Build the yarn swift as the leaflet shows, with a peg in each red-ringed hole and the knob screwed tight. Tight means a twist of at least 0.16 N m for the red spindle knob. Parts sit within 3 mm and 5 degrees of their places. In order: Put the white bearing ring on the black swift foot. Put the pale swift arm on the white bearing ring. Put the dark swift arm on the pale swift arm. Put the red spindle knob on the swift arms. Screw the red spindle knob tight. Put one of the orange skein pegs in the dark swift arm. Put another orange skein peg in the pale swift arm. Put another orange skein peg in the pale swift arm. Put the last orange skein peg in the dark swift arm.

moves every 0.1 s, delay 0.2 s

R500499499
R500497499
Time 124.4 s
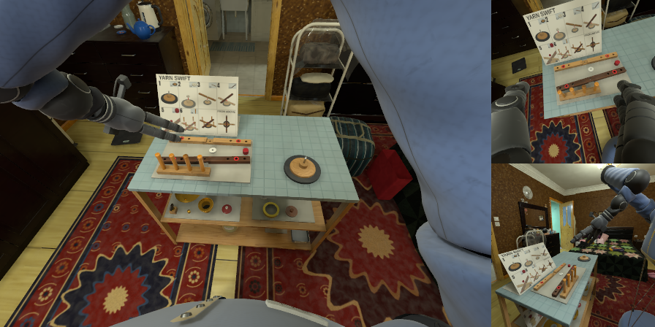C549 R426592369504573568594520473152t500408677i515590678m485590678e510475338 E504549

R500494499e501496501
R500488499e501491502
R500483499e501485502
R500479498e501482502
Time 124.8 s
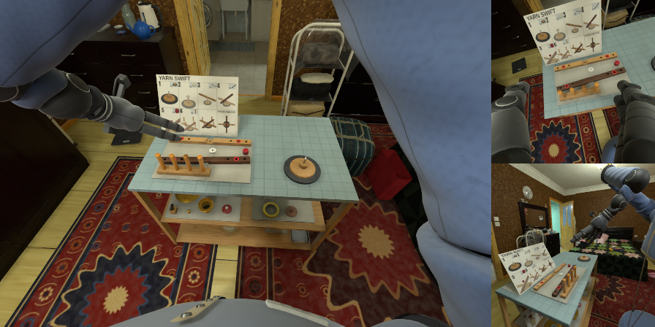C549 R426592369504573568594520473152t500408677i515590678m485590678e510474338 E504549

R501475498e502478501
R501471499e503476500
R500472499e503477501
R500475499e502479501
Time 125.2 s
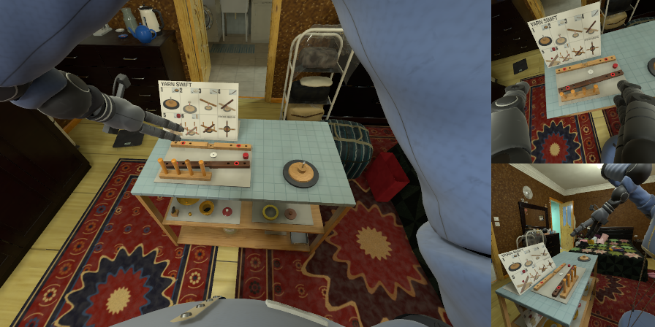C549 R426591369504573568594520473152t500408677i515590678m485590678e511474338 E504549

R500479499e501481502
R500478499e501481502
R500479499e501481502
R500477499e501480501
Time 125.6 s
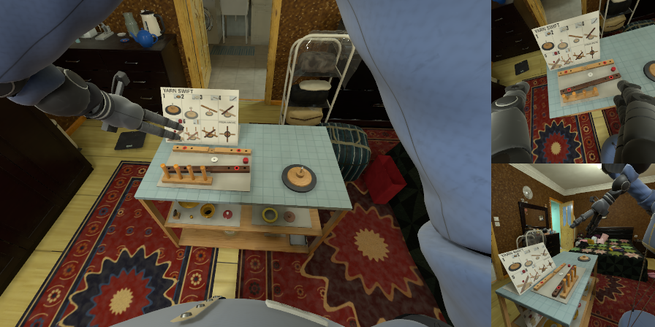C549 R426590369504573568594520473152t500408677i515590678m485590678e511474338 E504549

R500478499e501480501
R500478499e501481502
R501478499e501481502
R501479498e501480502
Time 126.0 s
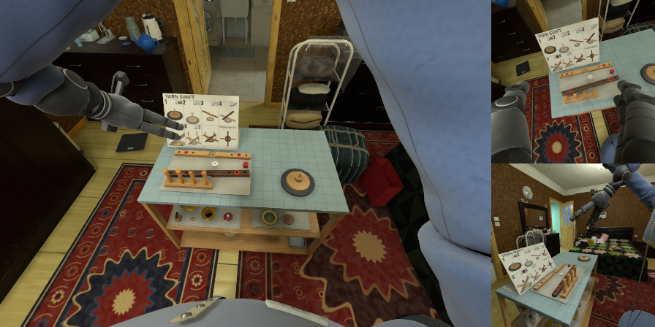C549 R426590369504573568594520473152t500408677i515590678m485590678e511474338 E504549

R500477498e501479501
R500478499e501480502
R500476499e501480502
R500476499e501479502
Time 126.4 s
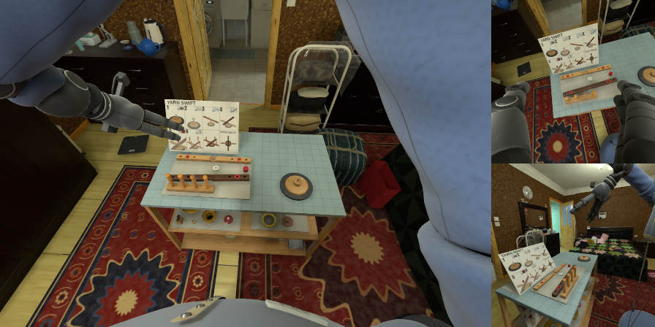C549 R426591369504573568594520473152t500408677i515590678m485590678e511474338 E504549

R500477499e501479501
R500478499e501480501
R500478498e501481502
R500478498e501480502
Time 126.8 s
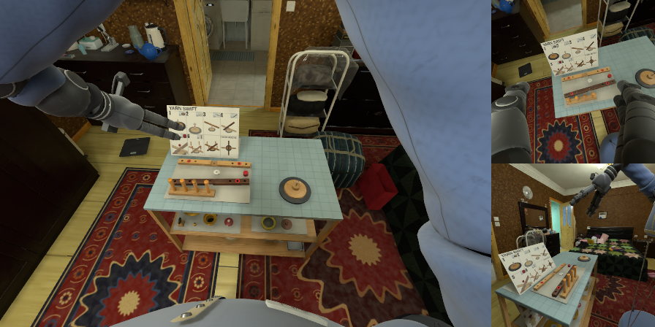C549 R426591369504573568594520473152t500408677i515590678m485590678e511475337 E504549

R500480498e500481503
R500485499e499484503
R500490499e500491503
hold
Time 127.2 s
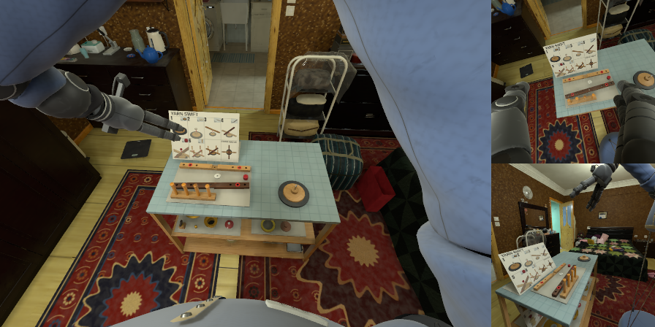C549 R426592369504573568594520473152t500408677i515590678m485590678e510474338 E504549

hold
hold
hold
hold
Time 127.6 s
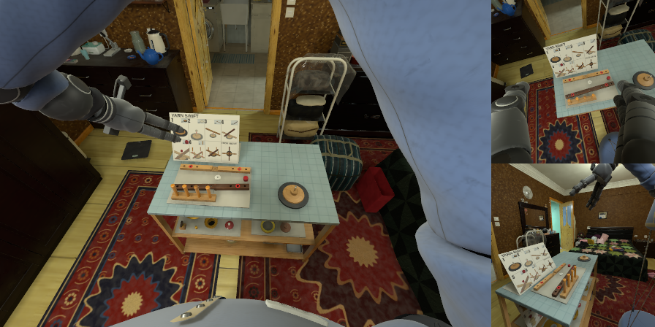C549 R426592369504573568594520473152t500408677i515590678m485590678e510475338 E504549

B500501501
B502504510
B506511525
B509518541
B511524555
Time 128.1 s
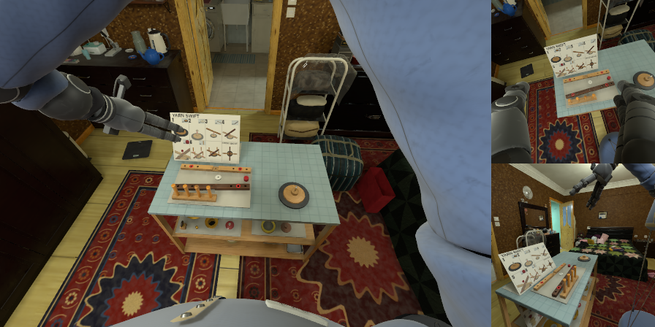C549 R426592369504573568594520473152t500408677i515590678m485590678e507475339 E504549

R495501500 B513529565
B514532571
B515532573
B514530568
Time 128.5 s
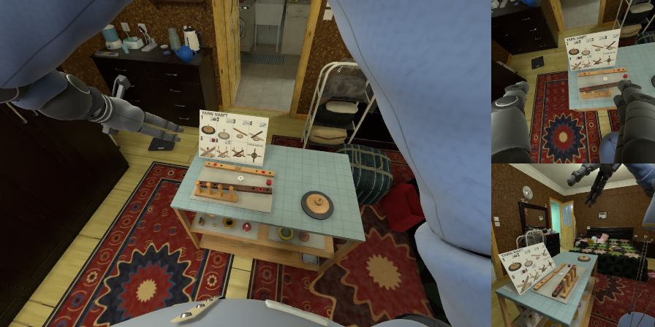C549 R426593369504573568594520473152t500408677i515590678m485590678e504475339 E504549

B512526559
B509521547
B507514532
hold
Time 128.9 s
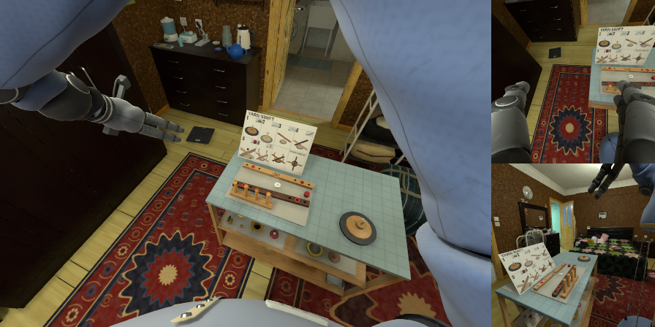C549 R426593368505573568594519473152t500408677i515590678m485590678e509474338 E504549

hold
hold
hold
hold
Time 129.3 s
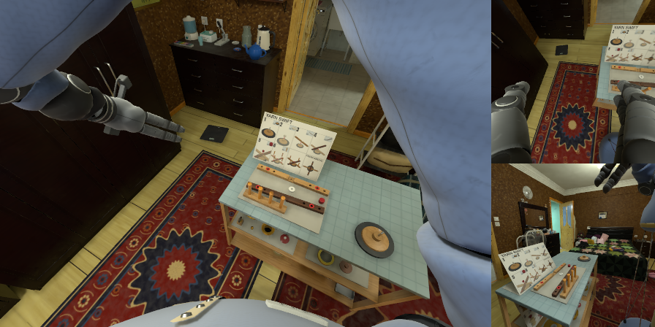C549 R427592369505573568594519473152t500408677i515590678m485590678e511474338 E504549

hold
hold
hold
hold
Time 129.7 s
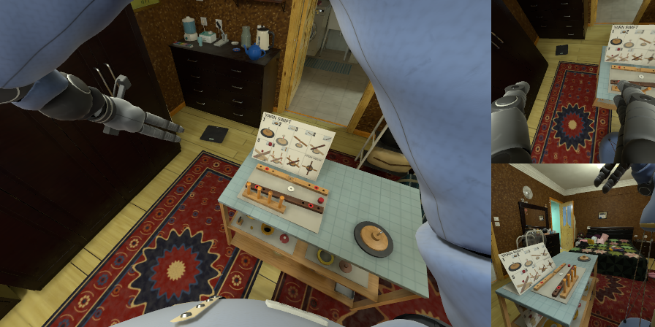C549 R426592369504573568594519473152t500408677i515590678m485590678e510475338 E504549

E498500
E482502
E452504
E418508
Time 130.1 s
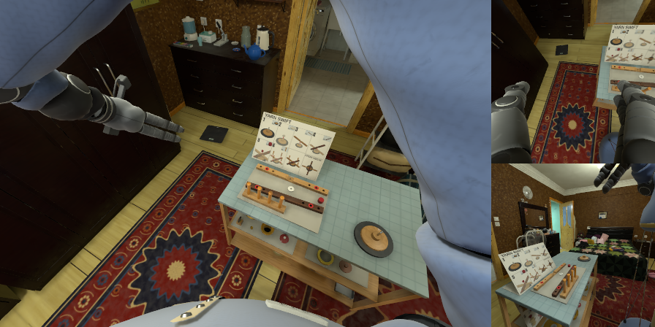C549 R426592369504573568594520473152t500408677i515590678m485590678e510475338 E504549

E392510
E383511
E393510
E422507
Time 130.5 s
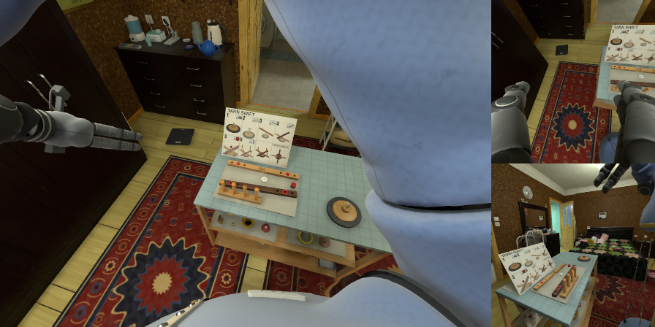C551 R385592338482573566598520505152t500408677i515590678m485590678e475474336 E485551

hold
hold
hold
hold
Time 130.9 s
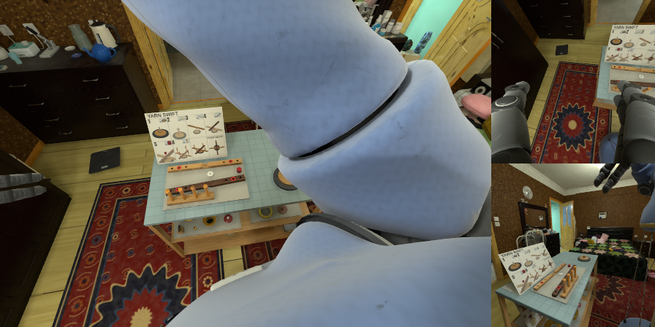C553 R358591296462573556591520536152t500408677i515590678m485590678e443474323 E466552

hold
R501499499
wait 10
R508505505499501503500t500508500i500492500m500492500e506494502
R516513512497503506500t500512500i500488500m500488500e513485502
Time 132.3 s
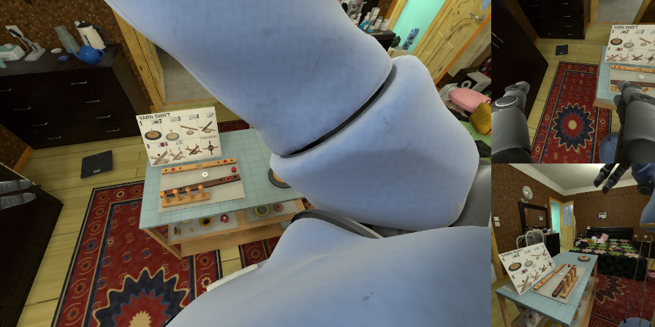C553 R357591294461573556591520537152t500408677i515590678m485590678e442474322 E466552

R526522521494506510500t500511500i500489500m500489500e518486513
R533527528491508514500t500509499i500490499m500490499e519499532
R539533534488509518500t500507500i500489500m500489500e520513551
R541536536485510520500t500506500i500489500m500489500e522522559
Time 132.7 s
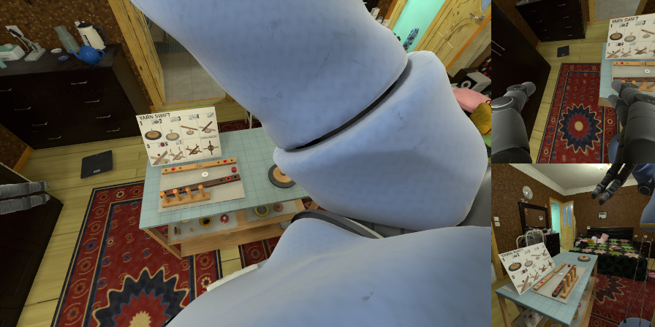C553 R365600302456572554590534528133t500421677i515577678m485577678e448469327 E466552

R540536535483511521500t500506500i500488500m500488500e524527560
R539535532483511521500t500507500i500489500m500489500
R537532530482511521500t500507500i500489500m500489500
R534530527482511520500t500508500i500489500m500489500
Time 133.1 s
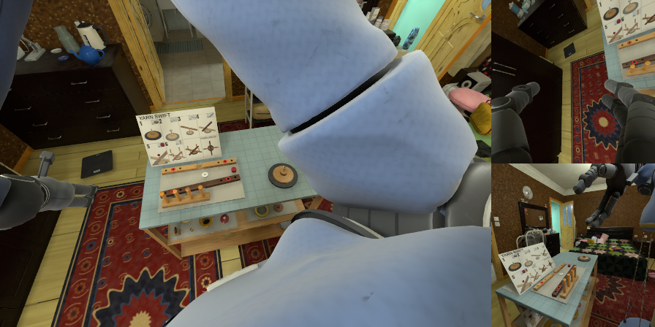C553 R381615317442568545577564503111t500429677i515563678m485563678e456480349 E466552

R531529526483511518500t500508500i500488500m500488500e537544560
R528528524483511516500t500509500i500488498m500488498e544548560
R523522520485509513500t500509499i500488492m500488492e551548558
R518517515488507510500t500510499i500488486m500488486e553545552
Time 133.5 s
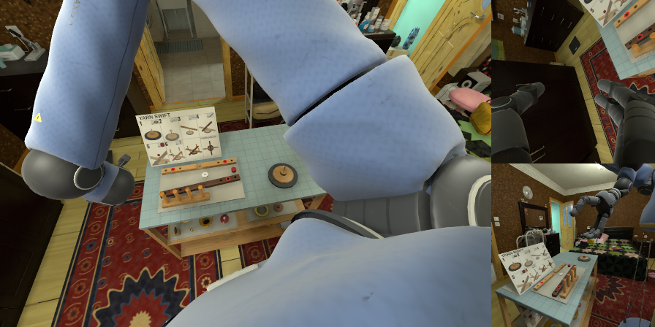C553 R394627328431562539556579473088t500438677i515549678m485549678e470497373 E466552

R515514511490505508500t500509500i500488484m500488484e557545548
R514514509491505508500t500511495i500495492m500495492e566549547
R514513510490505508500t500512490i500496495m500497495e577557548
R514513511490505507500t500512486i500498498m500498498e586560544
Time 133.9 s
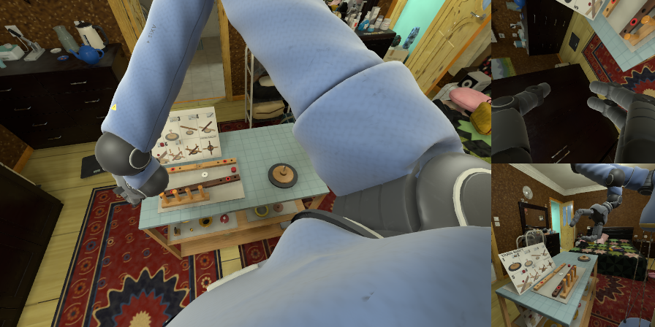C553 R400634335427558536542579456062t500450676i515534662m485534662e489513391 E466552

R514512510490505507500t500512488i500501500m500501500e591562536
R514512509490505507500t500510498i500496498m500496498
R513512510489505507500t500498501i500499499m500499499
R515514513487507508500t500499497e592567512
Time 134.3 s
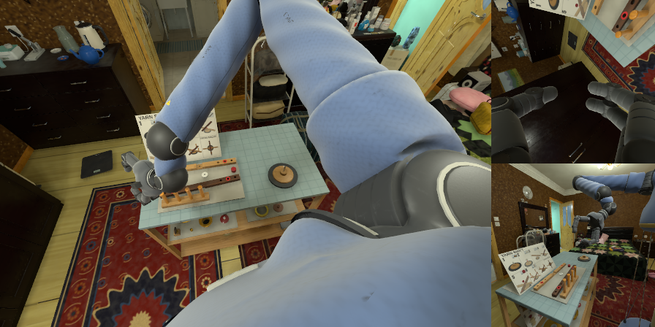C553 R406640340425556535529575441045t500466662i515533661m485534661e518535404 E466552

R520518519484510509500t500500495e593565506
R525523524481512510500t500504497i500496499m500496499e591560498
R528526529479513511500t500498500i500501500m500500501e585551492
R530530531478515512500t500501500i500499500m500498500e581543487
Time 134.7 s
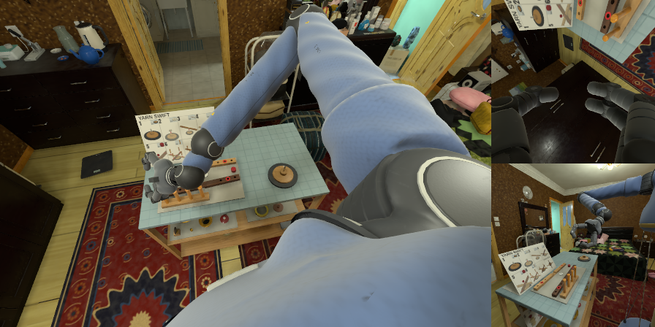C553 R415649348424556534512562423043t500466659i515531660m485532660e550558408 E466552

R530531532478515512500t500500499i500502501m500502501e573534484
R530531532478516512500e564525483
R531533533477516512500e557517483
R531534535477516511500m500501500e554516481
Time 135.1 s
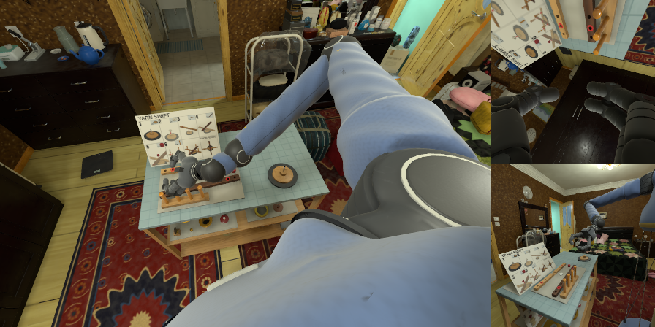C553 R427662362424555533484534407043t500466659i515531660m485531660e577572402 E466552

R531534535477516508500e553515479
R529532534477516504500
R525529533477515497500
R520526531477514491500
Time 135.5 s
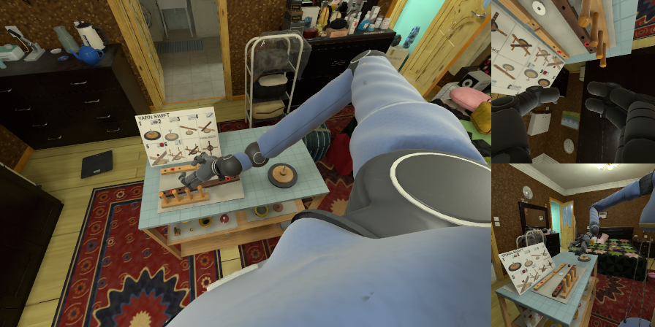C553 R440677377425558532460499408043t500466659i515532660m485532660e596578395 E466552

R516524530478514486500e488471511
R512523531479514483500e472473515
R500520532481514481500e450476520
R490519532482514479500e434480523
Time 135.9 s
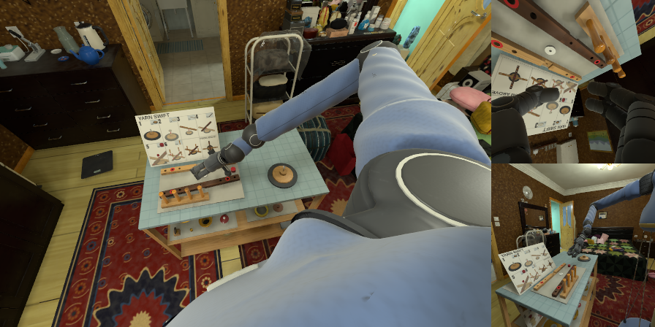C553 R448690392443579523439479424043t500466659i515532660m485532660e593569398 E466552

R483524528483514477500e421493521
R482529522484514477500e415502516
R484537515486515476500
R487541511488515476500
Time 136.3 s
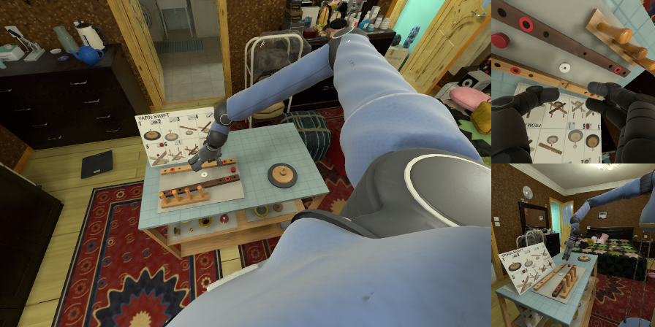C553 R443703402472595510420483443043t500466659i515532660m485532660e565565405 E466552

R491542505491513480500
R494539502494511484500e438523495
R498529500497506490500
R498519499
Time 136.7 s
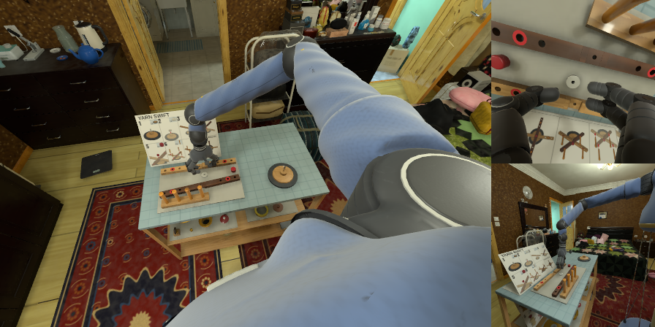C553 R442719405496600501409497459043t500466659i515532660m485532660e537573405 E466552

R500509499
R499504498
R499501499500500500500
hold
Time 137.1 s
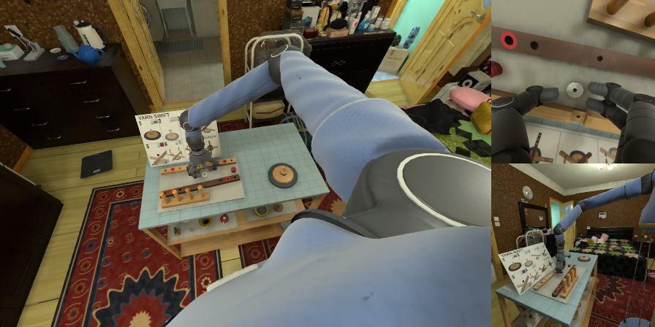C553 R441724405500600500408500460043t500466659i515532660m485532660e531577404 E466552

hold
hold
hold
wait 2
R499497498
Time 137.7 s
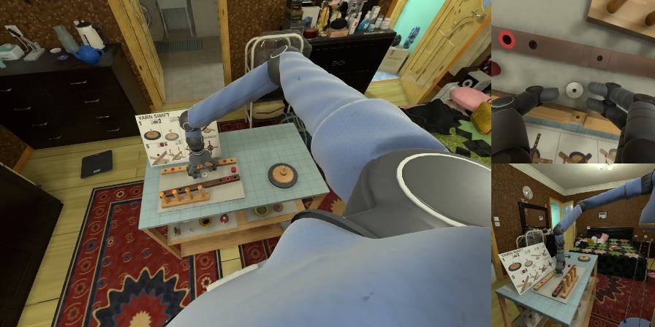C553 R441725405500600500408500461043t500466659i515532660m485532660e531577404 E466552

R499497497
hold
hold
hold
R500500500
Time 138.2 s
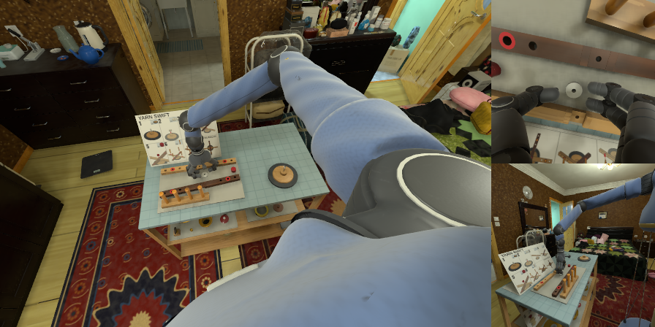C553 R441724404500600500408500461043t500466659i515532660m485532660e531577404 E466552

R499501500
R497503500
R497503500501500500500
R497504501
R497503501
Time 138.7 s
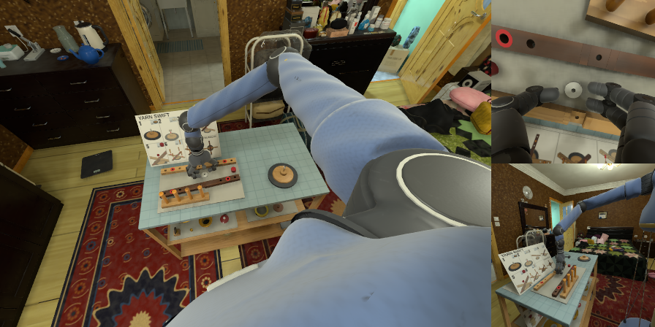C553 R440726405500600500408500461043t500466659i515532660m485532660e530578404 E466552

R498504500
R499504500
R499504499
R499504499
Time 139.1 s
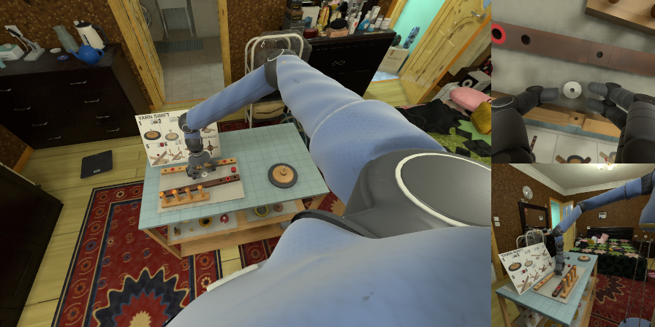C553 R439728406500600500408500461043t500466659i515532660m485532660e529580404 E466552

R500504498
R500504498
R500504499
R500505499
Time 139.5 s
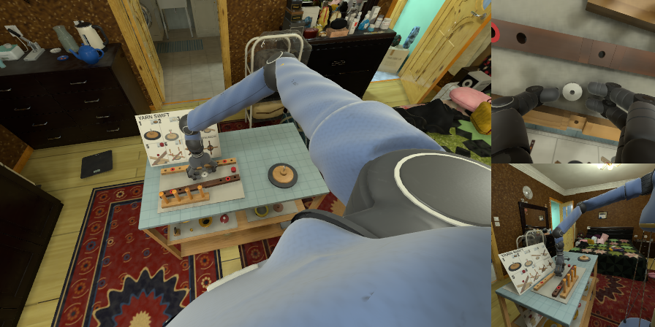C553 R439731406500600500408500461043t500466659i515532660m485532660e528581403 E466552

R500505499
R500503499
R500498499
R500498499i500501500
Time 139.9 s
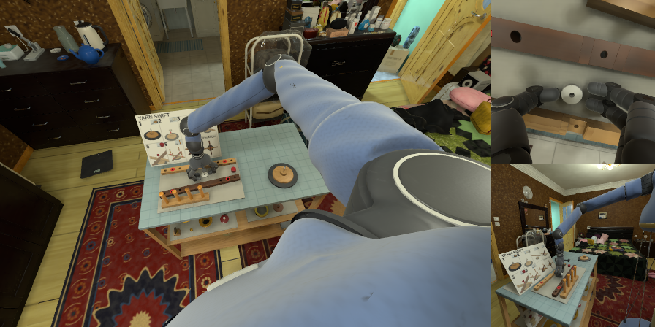C553 R439733406500600500408500461043t500466659i515532660m485532660e528583403 E466552

hold
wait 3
Rt500502500i500499500m500499500
Rt500506500i500495500m500495500
hold
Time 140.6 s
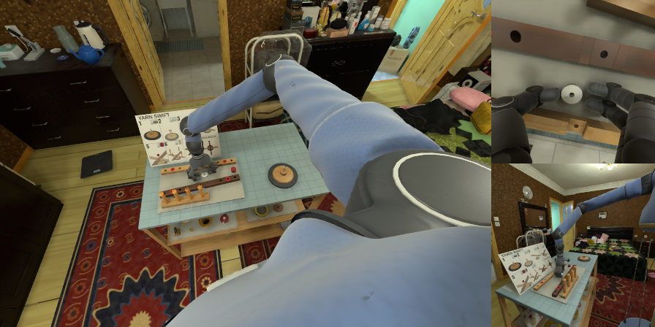C553 R439733406500600500408500461043t500467659i515532660m485532660e528583403 E466552

Ri500495500m500495500
Rt500503500i500495500m500495500
Ri500495500m500495500
Rt500502500i500495500m500495500
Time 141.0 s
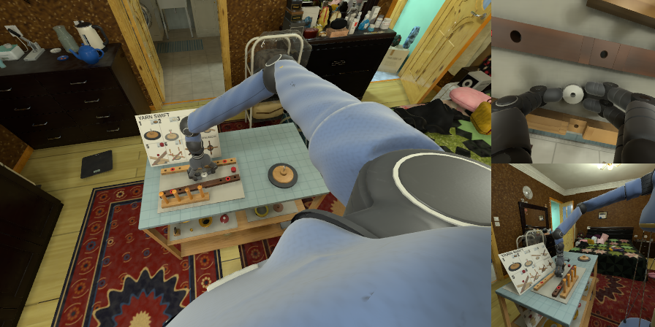C553 R439733406500600500408500461032t500472659i515527660m485526660e528583403 E466552

Rt500503500i500495500m500495500
Rt500503500i500495500m500495500
Rt500498500i500495500m500501500
Rt500500499i500499500m500499499
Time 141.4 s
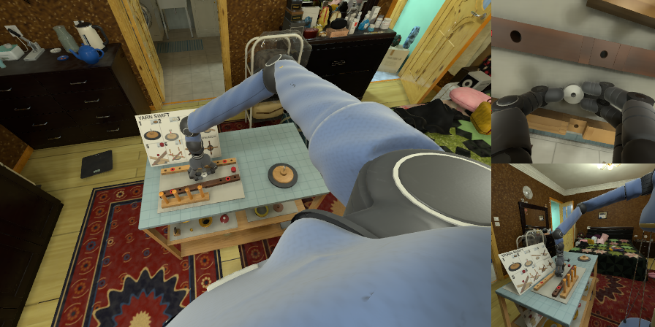C553 R439733406500600500408500461025t500474659i515521660m485522661e528583403 E466552

Rt500503498i500499499m500497498
Rt500506497i500498498m500496498
Rt500504498i500499499
Rt500504499i500498499
Rt500504499
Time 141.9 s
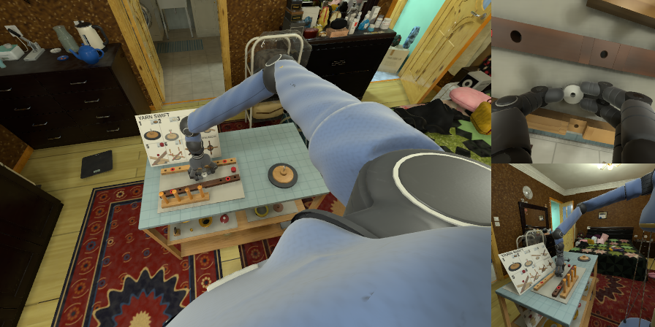C553 R439733406500600500408500461024t500474658i515520660m485522660e528583403 E466552

hold
Ri500497499
R500491499
R500480499m500495498
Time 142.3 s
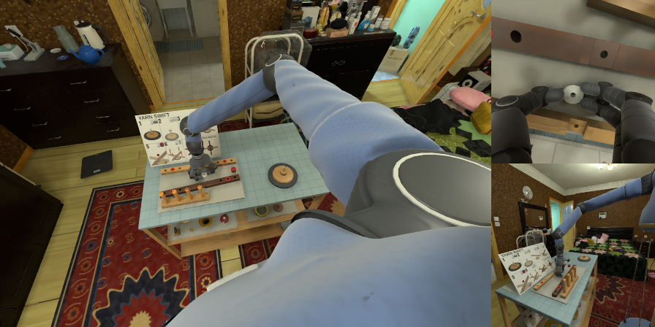C553 R439733406500600500408500461024t500474658i515520660m485522660e528583403 E466552

R502464499500498500500
R508450498500495500500e515470507
R522445500500491499500i500497498e527463508
R537449499500487499500t500505498i500496498e540463507
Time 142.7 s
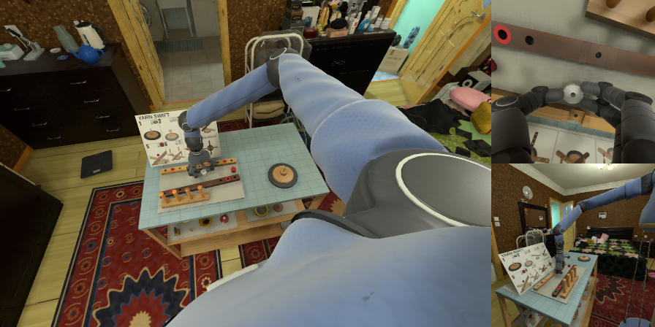C553 R441720405500600501409500458024t500474658i515520660m485522660e533575405 E466552

R553461499499485499500m500494498e553471504
R561472499499483500500e560476500
R566483500499482499500e560480497
R568490499499481499500e559484494
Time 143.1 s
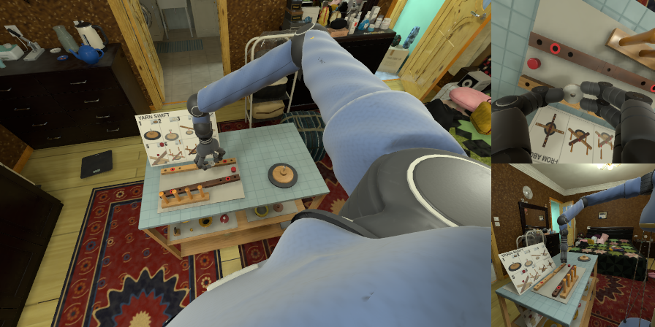C553 R460704406499600501420500440024t500474658i515520660m485522660e554562407 E466552

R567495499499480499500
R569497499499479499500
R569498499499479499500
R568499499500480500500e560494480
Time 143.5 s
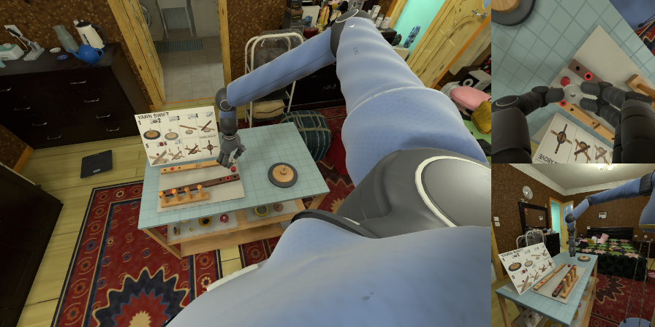C553 R488700406500600500440500420024t500474658i515520660m485522660e579555403 E466552

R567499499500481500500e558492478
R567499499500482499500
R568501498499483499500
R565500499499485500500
